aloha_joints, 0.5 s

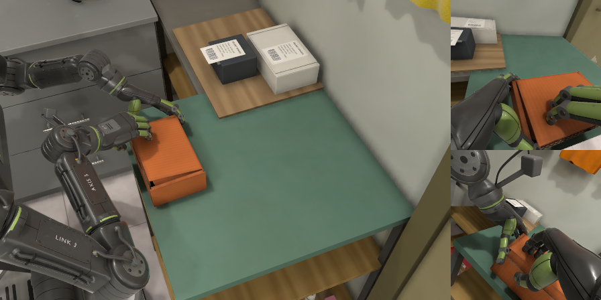R joints 42 21 -82 133 -8 -88 74, 350 55 852, 30 25 -92, 88 29 37, 43, tips 15 19 124, 21 75 125, 4 78 126, -12 76 122, -28 78 109. L joints 7 33 -22 123 42 -62 55, 411 90 811, -6 -67 -74, -99 -2 10, 96, tips 19 36 107, 23 -128 108, 4 -126 111, -12 -124 111, -29 -118 91. Torso joints 371. Base. Camera 295 -752 1728, 22 60 -77, 93 -37 -1
[0.116, 0.584, -0.388, 2.145, 0.726, -1.088, 0.957, 1.00, 0.019, 0.036, 0.107, 0.023, -0.128, 0.108, 0.004, -0.126, 0.111, -0.012, -0.124, 0.111, -0.029, -0.118, 0.091, 0.727, 0.369, -1.440, 2.319, -0.146, -1.542, 1.294, 0.45, 0.015, 0.019, 0.124, 0.021, 0.075, 0.125, 0.004, 0.078, 0.126, -0.012, 0.076, 0.122, -0.028, 0.078, 0.109, 0.371, 0.000, 0.000, 0.000]

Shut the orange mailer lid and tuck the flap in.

[0.139, 0.681, -0.291, 2.198, 0.867, -1.139, 0.963, 1.00, 0.015, 0.033, 0.109, 0.021, -0.126, 0.109, 0.004, -0.128, 0.111, -0.013, -0.128, 0.107, -0.030, -0.123, 0.087, 0.693, 0.384, -1.466, 2.286, -0.191, -1.494, 1.310, 0.43, 0.015, 0.019, 0.124, 0.021, 0.075, 0.125, 0.004, 0.073, 0.125, -0.012, 0.076, 0.122, -0.028, 0.078, 0.110, 0.370, 0.000, 0.000, 0.000]
